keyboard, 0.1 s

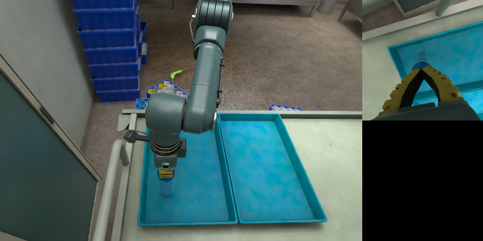R -16 532 278, 0 100 0, -5 0 100, 0. Base. Camera 1299, 4 76 65, 100 -5 0

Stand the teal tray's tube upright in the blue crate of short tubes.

> f2
